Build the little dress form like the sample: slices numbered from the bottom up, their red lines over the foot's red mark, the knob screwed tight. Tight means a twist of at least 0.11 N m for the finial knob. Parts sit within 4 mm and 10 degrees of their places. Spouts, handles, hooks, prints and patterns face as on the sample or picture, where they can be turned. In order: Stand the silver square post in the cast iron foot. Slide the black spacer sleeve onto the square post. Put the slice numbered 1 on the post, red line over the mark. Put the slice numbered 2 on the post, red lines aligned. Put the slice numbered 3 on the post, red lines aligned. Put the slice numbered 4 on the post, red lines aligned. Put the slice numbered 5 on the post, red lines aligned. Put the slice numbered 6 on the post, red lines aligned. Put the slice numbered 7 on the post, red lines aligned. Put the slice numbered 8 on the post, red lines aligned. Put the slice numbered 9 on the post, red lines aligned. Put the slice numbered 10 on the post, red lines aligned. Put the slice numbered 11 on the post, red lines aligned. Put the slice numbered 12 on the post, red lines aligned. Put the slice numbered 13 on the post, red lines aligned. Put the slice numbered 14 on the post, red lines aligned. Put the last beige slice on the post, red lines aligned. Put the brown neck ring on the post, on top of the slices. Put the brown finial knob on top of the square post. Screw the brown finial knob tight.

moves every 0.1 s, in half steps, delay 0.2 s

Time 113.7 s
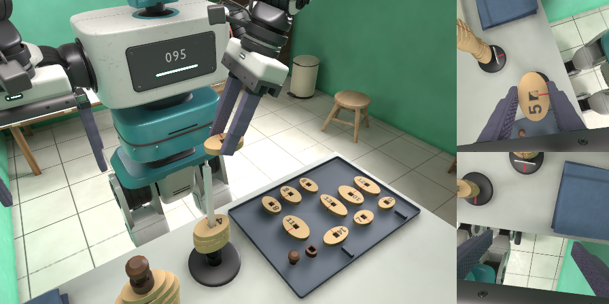C537 R433585336500600500416500445128e360523351 L495584359464592484458500591047e564517431

L489502494499492503500
hold
L500500500500500500500
hold
L500502500
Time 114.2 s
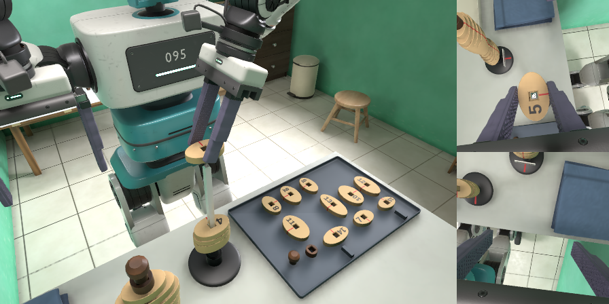C537 R433585336500600500416500445128e360523351 L489585355465591478446500584047e559513428

L502512499500502500500
L502524499
L499532498
L499538498e498504490
L500550500
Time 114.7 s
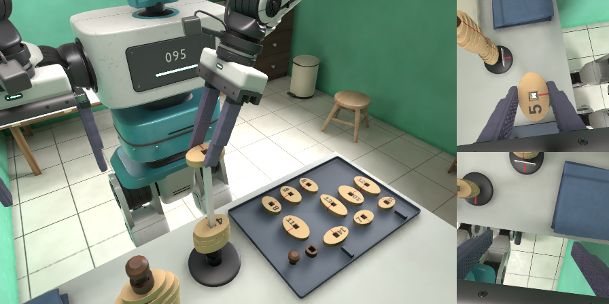C537 R433585336500600500416500445128e360523351 L489588355466591478446500584047e560514427

L500564500
L500582500
L500596500
L500602500e491524463
L500600500e486524461
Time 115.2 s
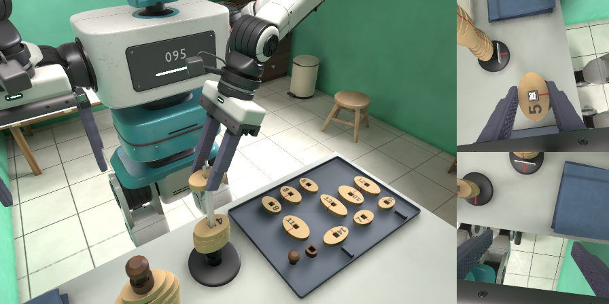C537 R433585336500600500416500445128e360523351 L489604355466591478446500584047e560518422

L500590500e484526463
L501578502e483524466
L501554502e487516475
L500530500500500500510e492508486
L500514500500500500509
